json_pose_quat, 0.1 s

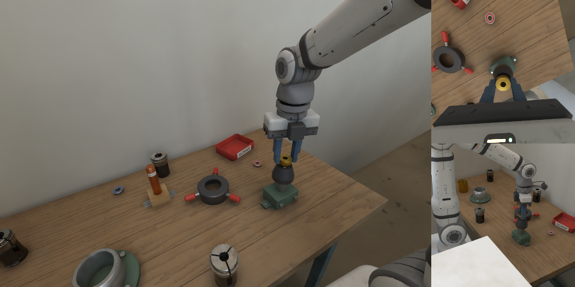R 389 -28 151, -1 0 -100, -32 -95 0, 33. Base. Camera 67 271 468, 79 -28 -54, -38 -92 -7
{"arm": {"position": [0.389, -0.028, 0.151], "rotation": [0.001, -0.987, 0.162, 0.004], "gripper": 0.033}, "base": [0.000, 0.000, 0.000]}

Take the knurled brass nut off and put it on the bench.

{"arm": {"rotation": [0.002, -0.987, 0.161, 0.004], "gripper": 0.001}}
